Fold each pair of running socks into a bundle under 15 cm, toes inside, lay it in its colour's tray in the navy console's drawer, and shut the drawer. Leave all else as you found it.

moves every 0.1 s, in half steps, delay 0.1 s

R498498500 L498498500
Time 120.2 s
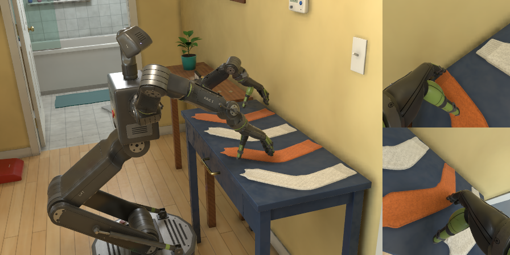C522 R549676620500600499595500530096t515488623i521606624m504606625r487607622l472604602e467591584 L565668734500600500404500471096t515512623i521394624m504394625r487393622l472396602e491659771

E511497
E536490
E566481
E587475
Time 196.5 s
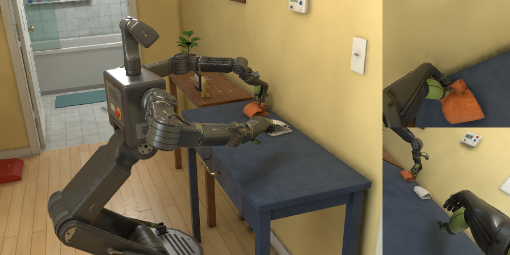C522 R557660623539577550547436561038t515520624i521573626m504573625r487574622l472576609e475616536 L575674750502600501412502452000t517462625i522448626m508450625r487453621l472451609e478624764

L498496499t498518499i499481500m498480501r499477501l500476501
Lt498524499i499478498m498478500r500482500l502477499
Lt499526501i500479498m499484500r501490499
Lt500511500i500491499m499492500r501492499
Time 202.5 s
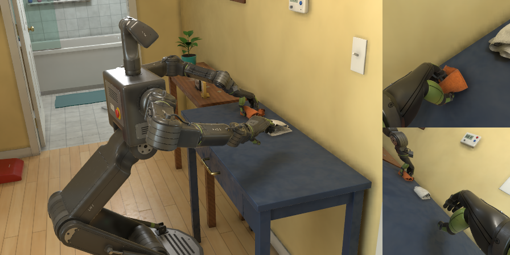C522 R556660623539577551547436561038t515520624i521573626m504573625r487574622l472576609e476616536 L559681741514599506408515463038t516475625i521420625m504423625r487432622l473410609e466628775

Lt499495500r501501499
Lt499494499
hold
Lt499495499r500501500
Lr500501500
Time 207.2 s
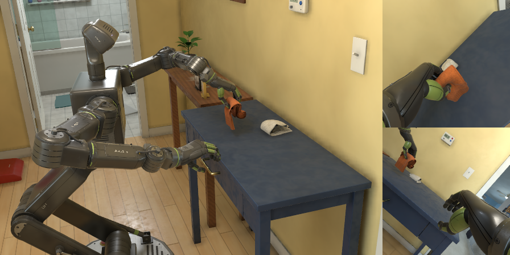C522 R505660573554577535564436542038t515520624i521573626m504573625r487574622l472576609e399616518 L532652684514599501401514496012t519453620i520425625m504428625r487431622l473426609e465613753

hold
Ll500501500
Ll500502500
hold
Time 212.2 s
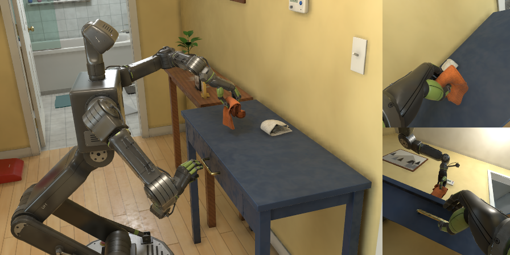C522 R495707648576511565508401507038t515520624i521573626m504573625r487574622l472576609e466677561 L531652684514599501401514496012t519453620i520425625m504428625r488432622l473430610e464613752

R500498500
hold
R506498504
R519500517
R530502526
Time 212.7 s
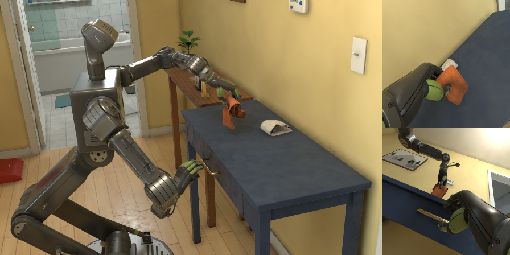C522 R496707648576511565508401507038t515520624i521573626m504573625r487574622l472576609e466677561 L531652684514599501401514496012t519453620i520425625m504428625r488432622l473430610e464613752

R534504530
R532504528
R532504528e516502533
R526502524t500505500i500494500m500495500r500494500l500494500
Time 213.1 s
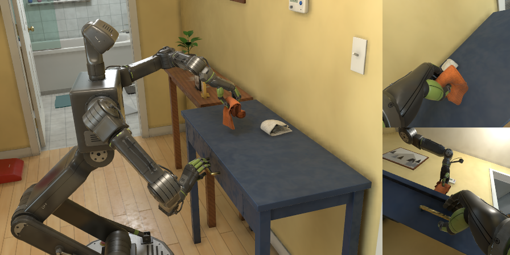C522 R503708654575511565508401507038t515520624i521573626m504573625r487574622l472576609e468678566 L531652684514599501401514496012t519453620i520425625m504428625r488432622l473430610e464613752

R515500515
R506500506t500505500i500494500m500495500r500494500
R504498502t500505500i500494500m500495500r500494500l500495500
R502498502t500504500i500494500m500495500r500494500l500495500
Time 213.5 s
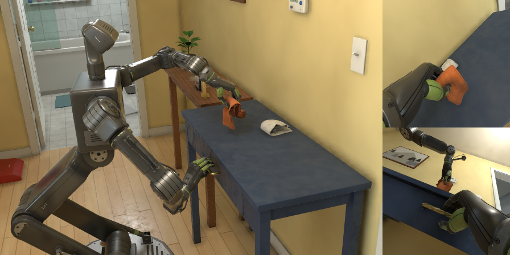C522 R507709658575511565508401507027t515525625i521567626m504568625r487568622l472570609e470678570 L531652684514599501401514496012t519453620i520425625m504428625r488432622l473430610e464613752

R502498502t500505500i500494500m500495500r500494500l500495500
R504498504t500505500i500493500m500495500r500494500l501495500
R504498504t500505500i500494500m500495500r500494500l501495500
R502498502t500505500i500493500m500495500r500494500l500495500
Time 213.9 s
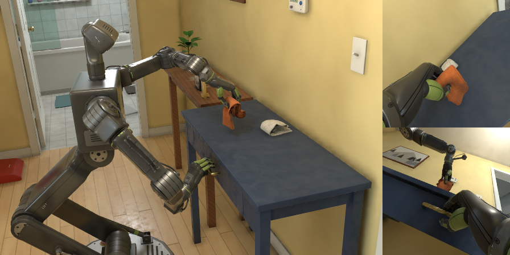C522 R508709658575511565508401507014t515531625i521559626m504562625r487560622l472564609e470678571 L531652684514599501401514496012t519453620i520425625m504428625r488432622l473430610e464613752

Rt500505500i500493500m500495500r500494500l500495500
Rt500505500i500494500m500495500r500494500l500495500
Rt500505500i500497499m500495500r500495500l500495500
R498500500t499505500m500494500l500495500
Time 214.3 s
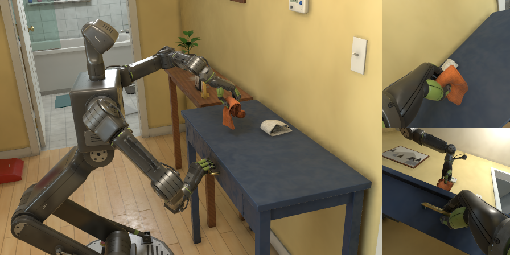C522 R508709659576511565508401507003t516537625i521554627m504556626r487553622l472558609e471678571 L531652684514599501401514496012t519453620i520425625m504428625r488432622l473430610e464613753

R494500498t499505500l500496500
R482500495t500507498i499493498m500499499r500496499l500493500
R465498489t503523489i498483493m500496496
R445498484500498498500t506537478i497472487m501492494
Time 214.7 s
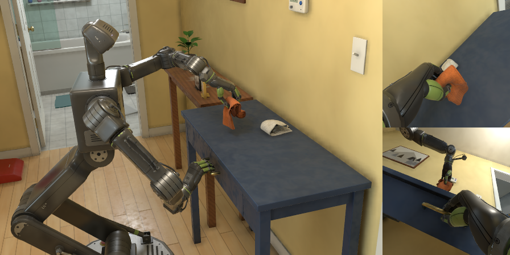C522 R507709658576511564508401507000t514539625i521557627m504551625r487549622l472551610e470678571 L532652685514599501401514496012t519453620i520425625m504428625r488432622l473430610e464613753

R419498476t508543473i498467483m501490494l503496498e480508476
R398498469502498500500e474510472
R386498466i497467483m500492496
R384498466l501498499e447522462
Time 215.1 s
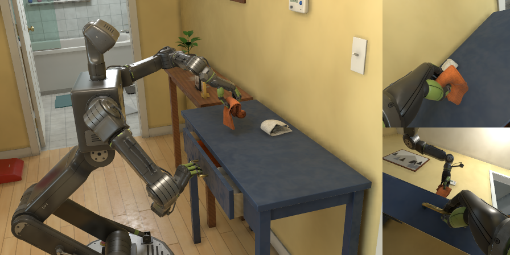C522 R492709654575511565508401507000t515541624i522556627m505549623r487547621l472550609e467680566 L532652685514599501401514496012t519453620i520425625m504428625r488432622l473430610e464613753

R384496466m500494497e441524462
R384496464e433524461
R384496464e434522465
R384496464e432518469
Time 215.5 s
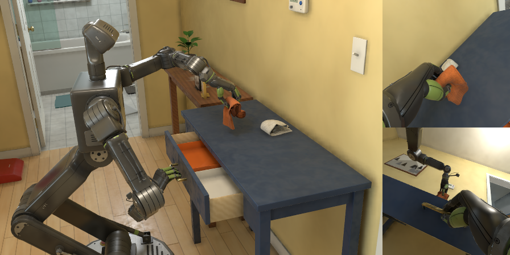C522 R467709646575511565508401507000t515541624i522556627m504548623r487547621l473550609e452685557 L532652685514599501401514496012t519453620i520425625m504428625r488432622l473430610e464613753

R398496469e434514473
R420496474
R449496482
R477496490
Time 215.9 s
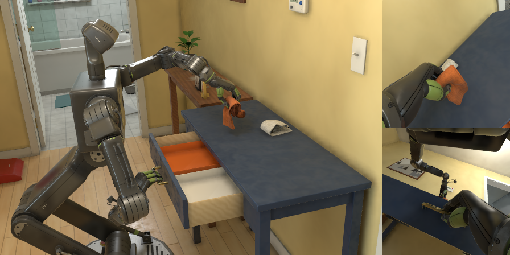C522 R453709642575511565508401507000t516541624i522556627m504548623r487547621l473550609e443687553 L531652684514599501401514496012t519453620i520425625m504428625r488432622l473430610e464612753

R490496495
hold
Rt507540475i496466482m500496498l500498500
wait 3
L464500499500522500500
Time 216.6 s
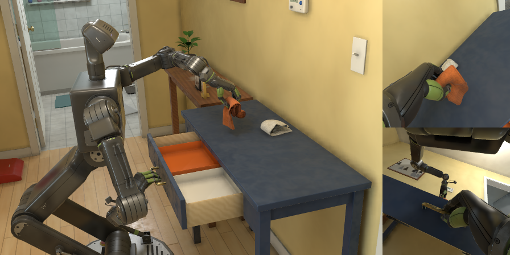C522 R453709642575511565508401507000t516541624i522556627m504548623r487547621l472550610e442687553 L531652684514599501401514496012t519453620i520425625m504428625r488432622l473430610e464613752

L430502501500544500500
Rt506540475m501497499l501497499 L414502502500552498500
L416502500498552498500r500503499
R492496495502500500500 L418502500498552500500i501525493
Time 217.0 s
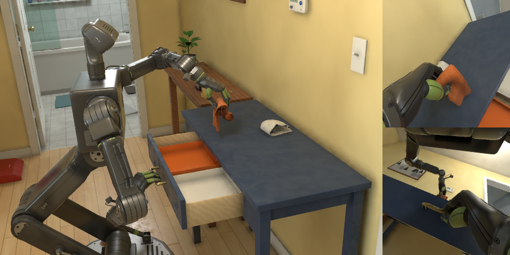C522 R453709642575511565508401507000t516541624i522556627m505548624r487547621l472550610e442687553 L516653685514599496406515530011t521453620i519425625m504428625r488433621l473430610e453616764

L418504500500554500500e434508549
L416504500500554500500
L418502500498552500500
L418502500498552502500m500511497r500503499
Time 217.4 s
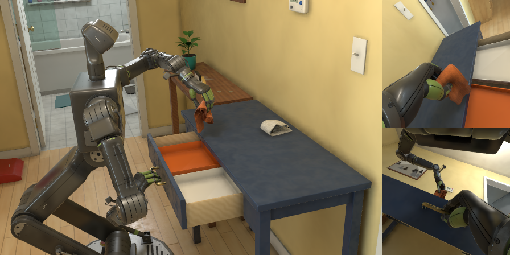C522 R453709642575511565508401507000t516541624i522555627m505548624r487547621l472550610e442687553 L500654685512599492422515560010t523452620i520425625m504429625r488433621l473430610e443617772

L420504498500552502500
L428514499500548500500
L436524499500542500500l500501500
L450542500500534500500t497473483
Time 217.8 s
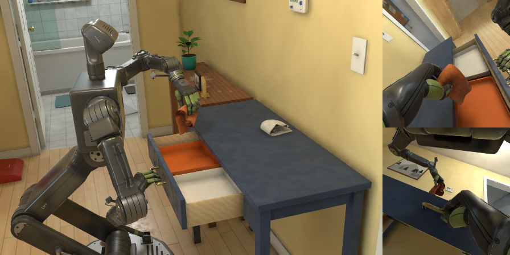C522 R453709642575511565508401507000t516541624i522555627m505548624r487547621l472550610e442687553 L484657685509599488448515584009t524452619i520425625m503430625r487434621l473430610e432621777

Ri496466481m500498498l502497499 L466560500500524500500
L480580499500514502500r500502500
L490592497t496473483i500526493r500503500e496526502
L496598500r500502500
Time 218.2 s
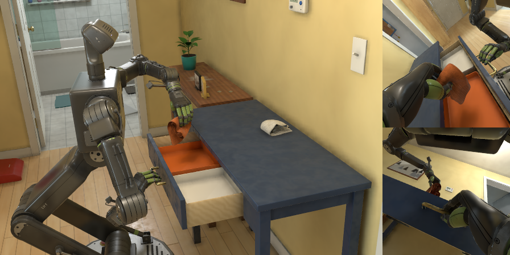C522 R453709642575511565508401507000t516541624i522555627m505548623r487547621l472550610e442687553 L478671685506599486462515591008t525451619i520425625m503430625r487435621l472431610e428626779

Rm499499500 L498598502r500499500
L495598510m501510496r500497501
L491596519t496473482r500499500l500501500
L486590529r501503499
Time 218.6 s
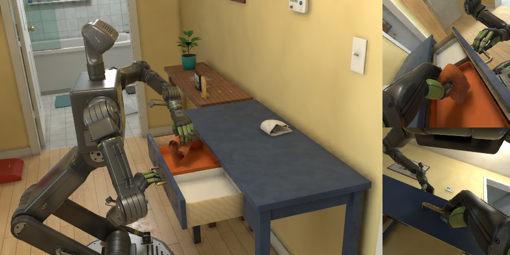C522 R453709642575511565508401507000t516541624i522555627m504548624r487547621l472550610e442687553 L477693687505599486462515591008t525451619i519425625m503430625r487434621l472431610e427633778

L483584535
Rt505540476l503496498 L486570531
L488554523502500498500t496474483m501510497r500501500l500499500e492508499
L493528512t493489495i501515498m501501500r499493502l500492501e498500500
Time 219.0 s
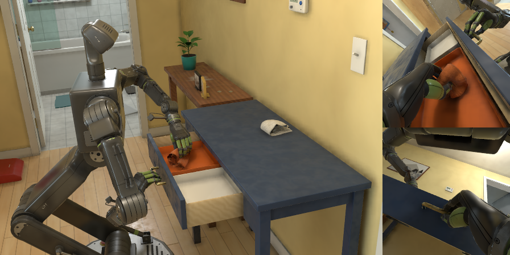C522 R453709642575511565508401507000t516541624i522555627m504548624r487547621l473549609e442687553 L474710693506599486462515591008t525451619i519425625m503431624r488436621l472432610e422638779

L498502504t490525506i502493501m500484501r499479503l500482500
Ri496466481l501498499 L498492500t490550505i502479500m500478501r500473501l500475497
L500492498t492553502i502476499m500476500r501478500l500478495
L500494498t496542497i501480498m500483499r500484498
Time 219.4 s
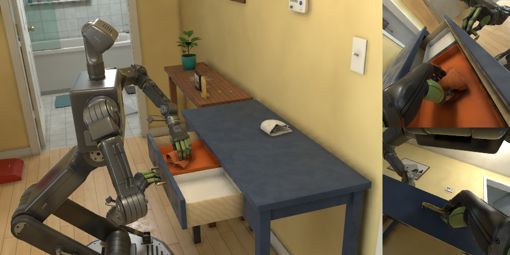C522 R453709642575510565508401507000t516541624i522555627m504548624r487547621l472549609e442687553 L474712695506599486462515591054t517482626i521412627m504413626r487413623l472410609e422638779

Lt499515498i500493499m500492499
Lt500501500i499500500l500498499
hold
Rm501500500
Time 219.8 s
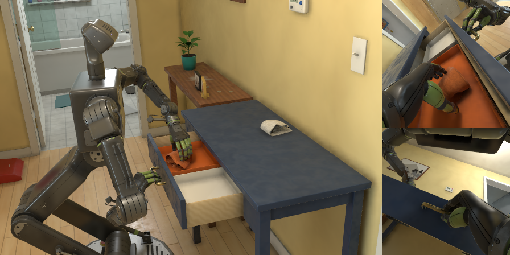C522 R453709642575510565508401507000t516541624i522555627m504548624r487547621l472549609e442687553 L474711695506599486462515591091t515507624i521401625m504402625r487402622l472402606e422638779

Li500501500
L498498496
Rt505539476m500493495
L498496496
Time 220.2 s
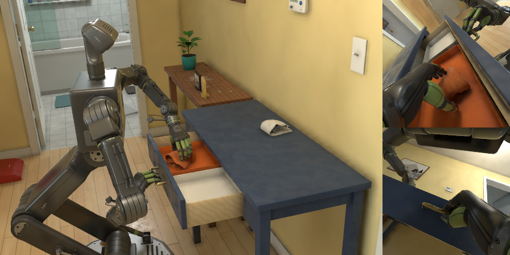C522 R453709642575510565508401507000t516541624i522555627m504548623r487547621l472549609e442687553 L474711694506599486462515591088t515505624i521402625m504402625r487402622l472402606e422638779

hold
Rm501496498
hold
L498480500
L496450504
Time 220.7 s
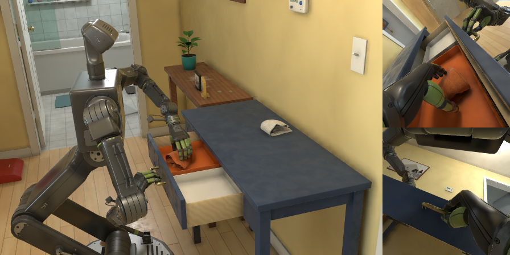C522 R453709642575510565508401507000t516541624i522555627m504546622r487547621l472549609e442687553 L474711694506599486462515591088t515505624i521402625m504402625r487402622l472402606e422638779

L498420500
L503404486
L508396474500500502500
L510394471
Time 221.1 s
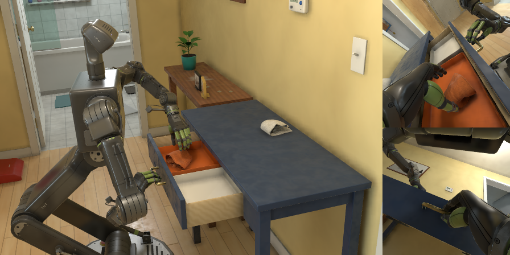C522 R453709642575510565508401507000t516541624i522555627m504546623r487547621l472549609e442687553 L474694693506599487462515591088t515505624i521402625m504402625r487402622l472402606e419632781

L514398471500498500500
L520404473500496500500e535470492
L533420480500488500500t500497500i500502500m500501500r500501500l500499500e537468493
Ri496465481m501497498l500498499 L553442488498478500500t500491501i500505501m500503500
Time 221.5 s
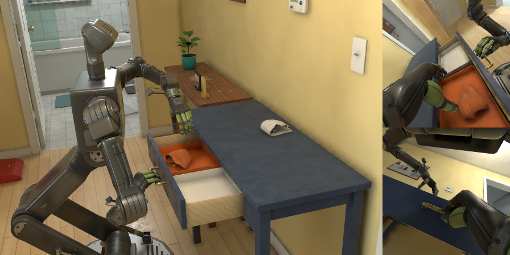C522 R453709642575510565508401507000t516541624i522555627m504546623r487547621l472549609e442687553 L477675688506599487461514591088t515505624i521402625m504402625r487402622l472402606e424627780

L573466495498468500500t500496501i500503501m500502501r500502500l500501501
L588482502500460500500t500486501i500508501m500505500
L598492505502456500500t500499500i501500500m500501500r500502500l500502501
L600496505500454500500t500488500i500505500m500504500
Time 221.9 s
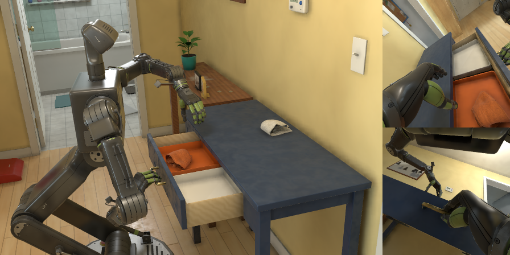C522 R453709642575510565508401507000t516541624i522555627m505547623r487547621l472549609e442687553 L492666687509599488441515580077t515498626i521407626m504404626r487403622l472403606e433624777

L600496507500452498500t500504499i500498499m500501500r500502500l500501500
L600496507502452498500t500493500i500504500m500504500
L600496507502454498500t500504499i500498499m500501500r500503500l500502501e561494460
L602496507500454498500t500506499e559492458
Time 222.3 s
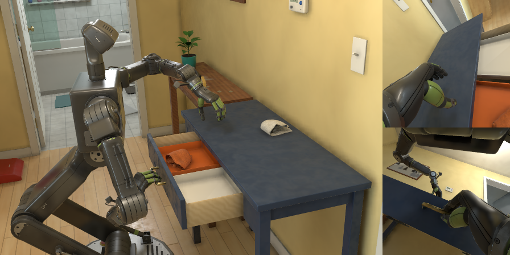C522 R453709642575510565508401507000t516541624i522555627m505547623r487547621l472549609e442687553 L514666689512599492418515555069t515493625i521409626m504408625r487405622l473407608e446624770

L600496507500454498500t500507499i500499499m501500500r500503500l499499500
L600496507502454498500
L600496507502452500500t500497500i500502500m500501500r500502500l500501500
L600494507502452500500t500489500i500505501m500503500
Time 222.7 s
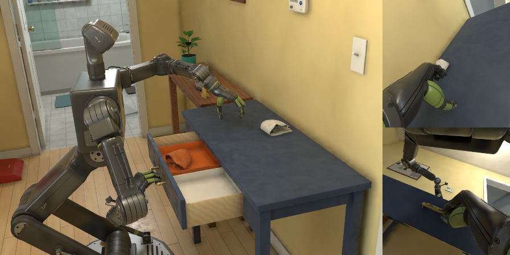C522 R453709642575510565508401507000t516541624i522555627m505547623r487547621l472549609e442687553 L537665691514599496404515524074t515497624i521409625m504408625r487408622l472407608e459623760

L602494507502454498500t500496500m500501500r500502500l500502501e562494420
L602496507502454498500t501487500i500508501m500505500e556492416
Ri496464479 L598496507502454498500t500503500i500500499m500502500r500503500l500502501e555496404
L594496507502456498500i500498499r500502500e550494393
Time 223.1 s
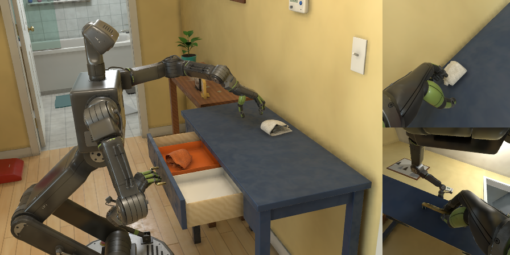C522 R453709642575511565508401507000t516540624i522555627m505547623r487547621l472549608e442687553 L561664692514599502402514485058t515487625i521416626m504412625r487410622l472409609e475621738

Re498504496 L576498505502464498500
L542494503502480498500
hold
hold
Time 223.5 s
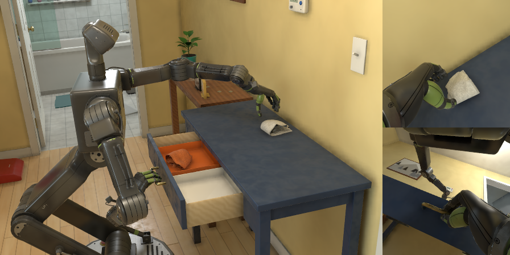C522 R453709642575510565508401507000t516541624i521554627m505547623r487547621l472549608e442688553 L575663693513599505407514466065t515493625i521413625m504412625r487412622l472410609e480620725

L496498502500500498500
hold
hold
hold
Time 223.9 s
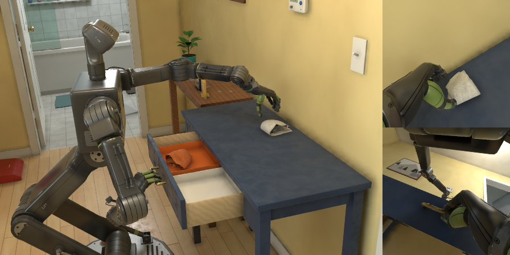C522 R453709642575510565508401507000t516541624i521554627m505547623r487547621l472549608e442688553 L575664693514599505407515465065t515493625i521413625m504412625r487412622l472410609e480621725

hold
L496496502
hold
Rt505539477m499498499l501499500
hold
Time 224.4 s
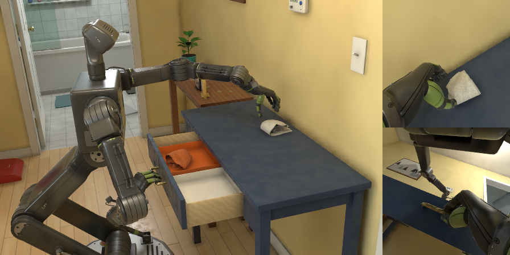C522 R453709642575510565508401507000t516541624i521554627m505547623r487547621l472549609e442688553 L575664694514599505407515465065t515493625i521413625m504412625r487412622l472410609e479621725

hold
L500536494500506500500
L503574490500512500500
L502586494500510500500
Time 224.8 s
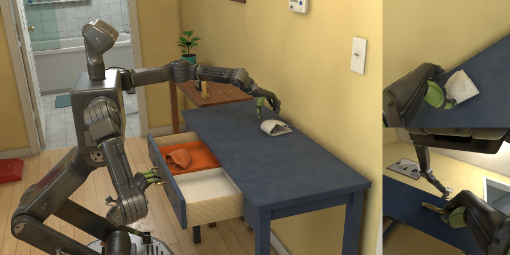C522 R453709642575510565508401506000t516541624i521554627m504547623r487547621l472549609e442688553 L575672692514599505406515469065t515493625i521413625m504412625r487412622l472410609e480625725

L500568498
L496540498
L496516500
hold
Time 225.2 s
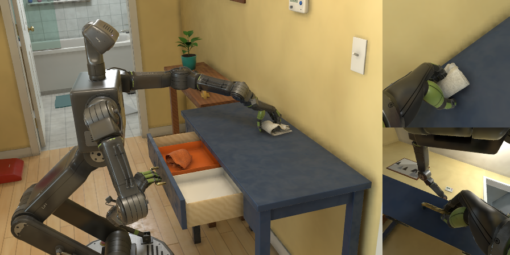C522 R453709642575510565508401506000t516541624i521554627m504547623r487547621l472549609e442688553 L576681692515599504406515471066t515493625i521413625m504412625r487412622l472410609e479630725

hold
Lt500496500i500506501m500505500r500505500l500504500
hold
Li500506500m500505500r500505500l500504500
Lt500496500m500505500r500505500l500504500
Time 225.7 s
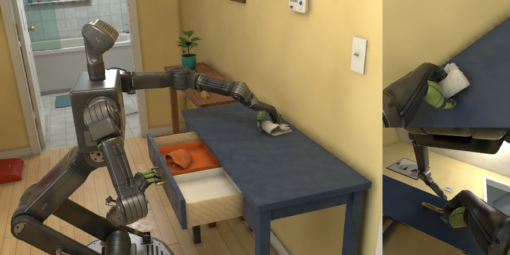C522 R453709642575510565508401506000t516541624i521554627m504547623r487547621l472549609e442688553 L576681692515599504406515471061t515491625i521415626m504415625r487415622l472414609e479630725

Lt500496500i500504500m500505500r500505500l500505500
Li500505500m500505500r500505500l500505500
Lt500496500i500505500m500505500r500505500l500505500
Lt500496500i500505500m500505500r500505500l500505500
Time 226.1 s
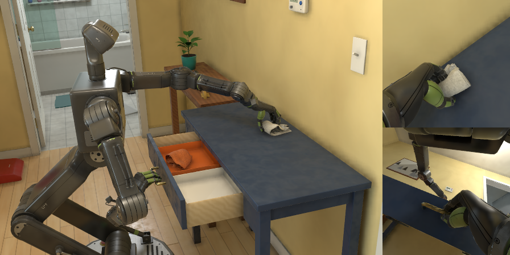C522 R453709642575510565508401506000t516541624i521554627m504547623r487547621l472549609e442688553 L576681692515599504406516471053t515487625i521418625m504418625r487421622l472419609e479630725

Lt500496500i500505500m500505500r500505500l500505500
Lt500496500i500505500m500505500r500505500l500505500
Lt500496500i500505500m500505500r500505500l500505500
Lt500496500i500505500m500501500r500505500l500505500
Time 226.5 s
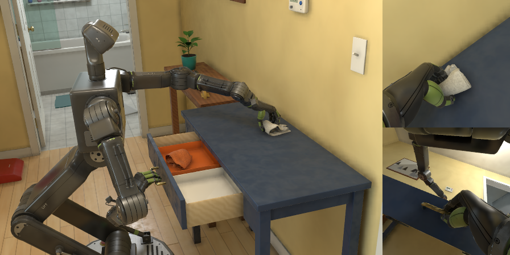C522 R453709642575510565508401506000t516541624i521554627m504547623r487547621l472549609e442688553 L576681692515599504406516471046t515483625i521422625m504422625r487426622l472425609e479630725

Lt500495500i500505500m500499500r500505500l500505500
Lt500495500i500505500m500499500r500505500l500505500
Lt500495500i500506500r500506500l500505500
Lt500494500r500506500l500505500
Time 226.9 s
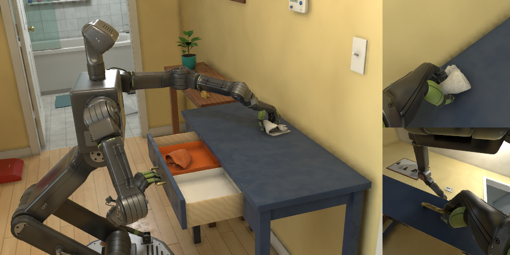C522 R453709642575510565508401506000t516541624i521554627m504547623r487547621l472549609e442688553 L576681692515599504406516471040t515478625i521424626m504423625r487432622l472432609e479630725

Lt500494499i500507499r500506499l500505500
Lt500494499i500502499r500507499l500505500
Lt499494499r500507499l501506500
Ll501506500
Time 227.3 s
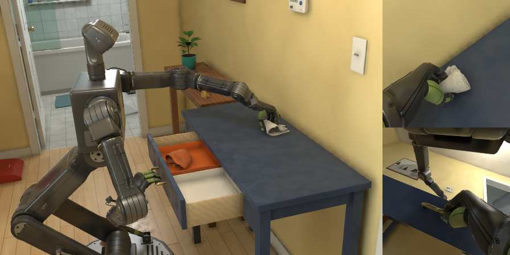C522 R453709642575510565508401506000t516541624i521554627m504547623r487547621l472549609e442688553 L576681692515599504406516471034t516474624i521426626m504424625r487436622l472438609e479630725

Li501500500r501507499l500506500
Lt500496500i500499500r501502499l500505500
Rt504539477i496464479l500498499 Ll500505500
Lt500496500l500506500
